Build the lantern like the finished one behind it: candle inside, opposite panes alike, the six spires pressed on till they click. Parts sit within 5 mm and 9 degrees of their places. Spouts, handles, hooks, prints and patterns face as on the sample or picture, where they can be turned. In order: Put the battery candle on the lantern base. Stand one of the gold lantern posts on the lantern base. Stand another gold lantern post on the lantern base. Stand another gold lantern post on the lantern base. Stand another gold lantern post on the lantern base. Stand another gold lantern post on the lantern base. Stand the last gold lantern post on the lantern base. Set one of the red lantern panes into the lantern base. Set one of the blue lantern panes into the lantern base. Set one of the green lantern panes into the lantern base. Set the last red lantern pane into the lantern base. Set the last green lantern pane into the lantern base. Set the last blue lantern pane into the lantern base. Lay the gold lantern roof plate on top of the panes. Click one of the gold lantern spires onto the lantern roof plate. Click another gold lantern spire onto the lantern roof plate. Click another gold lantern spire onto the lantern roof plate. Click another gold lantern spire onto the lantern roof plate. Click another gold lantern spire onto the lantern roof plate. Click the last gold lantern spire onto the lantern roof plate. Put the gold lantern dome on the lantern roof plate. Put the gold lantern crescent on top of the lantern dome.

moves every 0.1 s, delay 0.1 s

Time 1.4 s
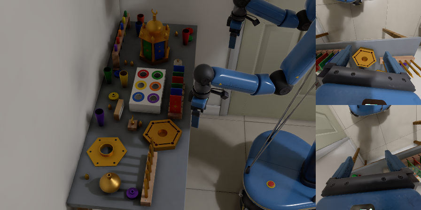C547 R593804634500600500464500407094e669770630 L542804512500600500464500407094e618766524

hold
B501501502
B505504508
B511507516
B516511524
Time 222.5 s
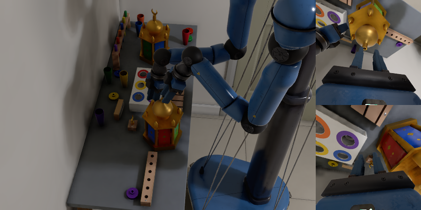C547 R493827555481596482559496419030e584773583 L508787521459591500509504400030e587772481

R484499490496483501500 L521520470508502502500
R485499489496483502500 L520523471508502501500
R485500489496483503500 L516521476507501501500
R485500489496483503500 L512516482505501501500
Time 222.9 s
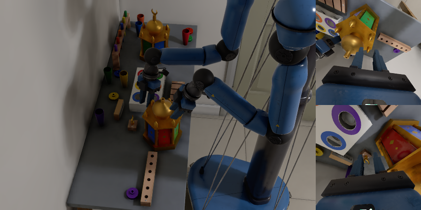C547 R486827550486594470580493441030e573773581 L517797507457589513506517402030e611771468

R485499488495483503500 L508511488503501501500
R485499488495483503500 L505507493502500501500
R485500488495484504500
R486501488495484504500
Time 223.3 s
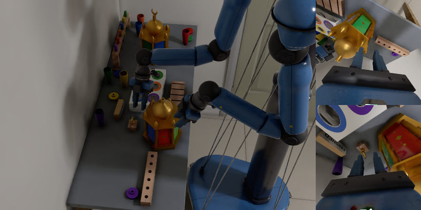C547 R479826544490591460593494464030e564772579 L520801504456588516505521402030e618770466

R487501488495485505500
R488501489495486505500
R490505491496489504500
R492509494497492503500
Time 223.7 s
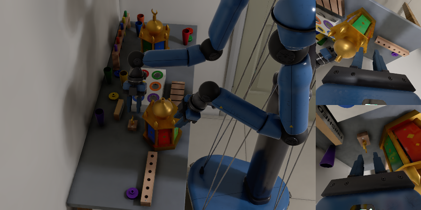C547 R474827540493588452599498483030e558771579 L520801504456588516505521402030e618770466

R496510497
R499509499
R500505500500500500500
hold
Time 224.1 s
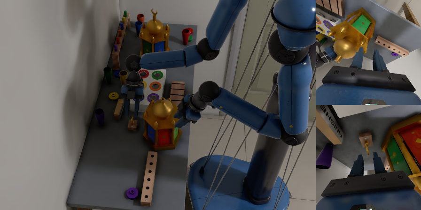C547 R472832539494587450599500488030e554770578 L520801504456588516505521402030e618770466

hold
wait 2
R501506500
R501513500
R500520500
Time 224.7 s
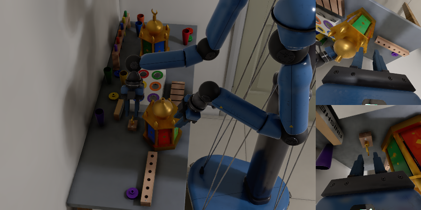C547 R472833539494587450599500488030e554770578 L520801504456588516505521402030e618770466

R500524500
R500521500
R500513501
R500505501
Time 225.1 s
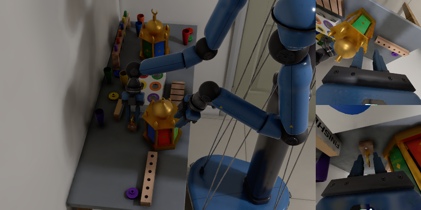C547 R472843539495587450599500488030e551769578 L520801504456588516505521402030e618770466

R500501500
hold
R500500500500500500470
R500499500
hold
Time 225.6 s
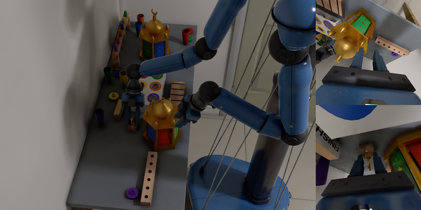C547 R472844539494587450599500488030e551769578 L520801504456588516505521402030e618770466

hold
hold
hold
hold
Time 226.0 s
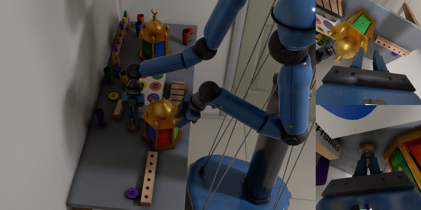C547 R472843539494587450599500488014e551769578 L520801504456588516505521402030e618770466

hold
R500494500
R500486500
R501477500
R504470499
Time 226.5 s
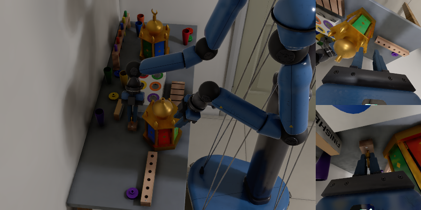C547 R472839539494587450599500488014e552769578 L520801504456588516505521402030e618770466

R509462496500502500500
R515456493500504500500
R520454492500505500500
R523453490500506500500
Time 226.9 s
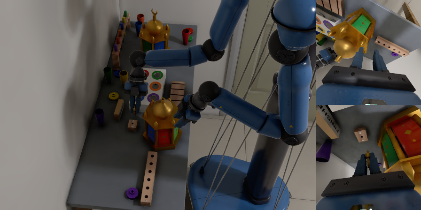C547 R477822537492587451599500484014e560771579 L520801504456588516505521402030e618770466

R525454489500507500500
R526455489500507500500
R527456489500507499500
R528457488499507499500
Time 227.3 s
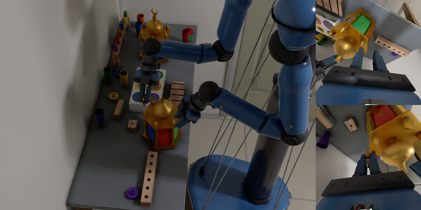C547 R488801533486587453596501473014e570773579 L520801504456588516505521402030e618770466

R527459488499506500500
R527463488499506500500
R524471489499505499500
R519480491500504499500
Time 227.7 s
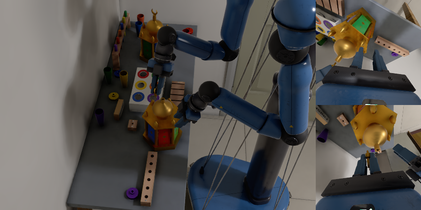C547 R500784527481587454593501464014e575773580 L520801504456588516505521402030e618770466

R514492494500503499500
R509502496
R505508498
R501509500
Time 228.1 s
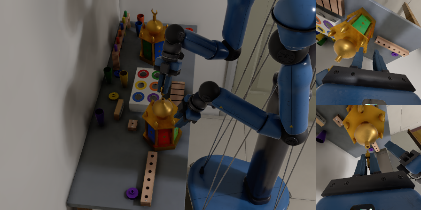C547 R506782525480587454592500461014e579773582 L520801504456588516505521402030e618770466

R500506500
hold
hold
hold
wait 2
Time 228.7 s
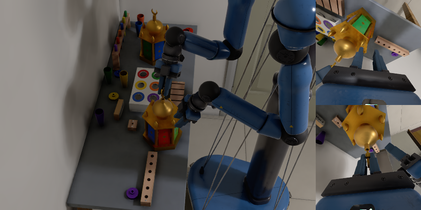C547 R506784525481587454592500461014e579773582 L520801504456588516505521402030e618770466

R499501499
R499503499
R500505500
R500505500
R500505500
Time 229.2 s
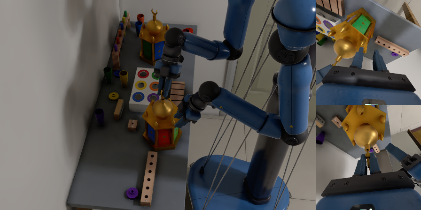C547 R505786525481587454592500461014e580773582 L520801504456588516505521402030e618770466

R500506500
R500506500
R501505500
hold
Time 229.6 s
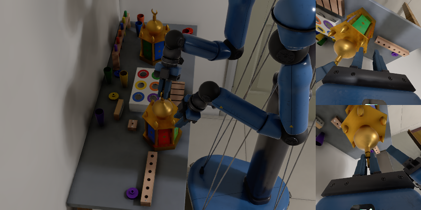C547 R505788525481587454592500461014e581773583 L520801504456588516505521402030e618770466

hold
R500500500500501500516
hold
hold
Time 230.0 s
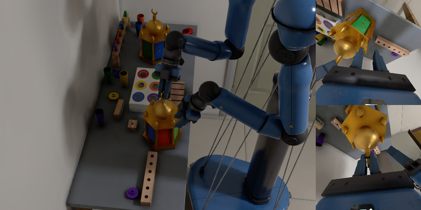C547 R506788525480587454592500460014e581773583 L520801504456588516505521402030e618770466

hold
hold
hold
R500494500 L495499500500500499500
R499486500 L488497501499500497500
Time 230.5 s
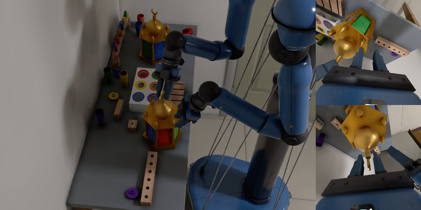C547 R506788525480587454592500460030e581773583 L520801504456588516505521402030e617770467

R499477500 L477494503499500495500
R500473501 L467491504498500494540
R500476503 L460489506497500492500
R500484507502500500540 L456488509497500491500
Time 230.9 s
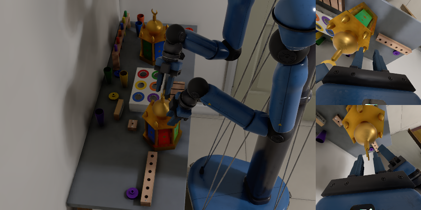C547 R506778525480587454592500460030e576773580 L508798505463592514507518402030e597773474

R502495515505500500500 L456487513496500491500
R504505525508501501500 L457487516496500491500
R506514537512501501500 L459487519497500491500
R507519545514501501500 L460487521497500491500
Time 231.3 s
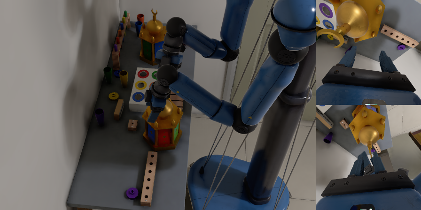C547 R506777531479590461591503459030e576773581 L491793510475596510509512401070e575770482

R507520547515502501500 L460487521496500491500
R506519545515502501500 L460487521496500492500
R505516538513502500500 L462488520497500492500
R504512529510501500500 L465489517498500493500
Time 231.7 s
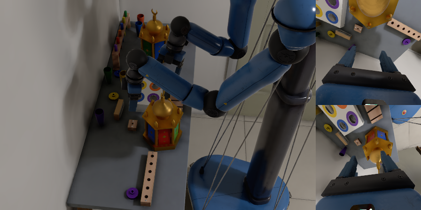C547 R510786553477596484590514459070e588772585 L471787521490599503510504401070e544755494

R502507519507501500500 L471491514498500494500
R501504511504501500500 L478493511498500496500
R501502505 L486495507499500498500
R501500502501500500500 L493497504500500499500
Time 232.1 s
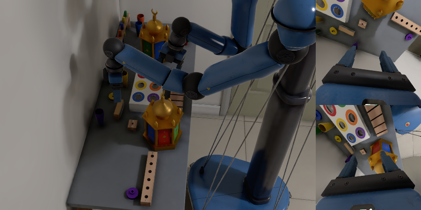C547 R510789561477597492590518459070e590772585 L460784526499600500510500401070e533744499

L497499501
L499499500500500500500
hold
hold
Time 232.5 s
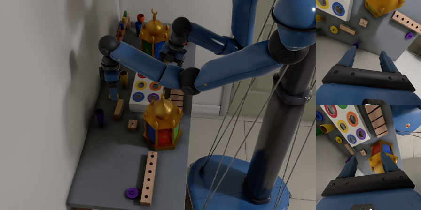C547 R510789561477597493590518460070e590772585 L458783527500600500510500401070e531741500

hold
hold
hold
hold
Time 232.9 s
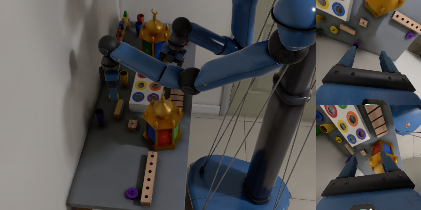C547 R510789561477597493590518460070e590772585 L458783527500600500510500401070e531741500

hold
hold
hold
hold
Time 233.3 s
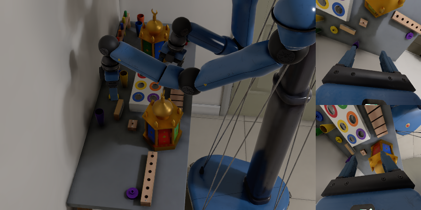C547 R510789561477597493590518460070e590772585 L458783527500600500510500401070e531741500

done
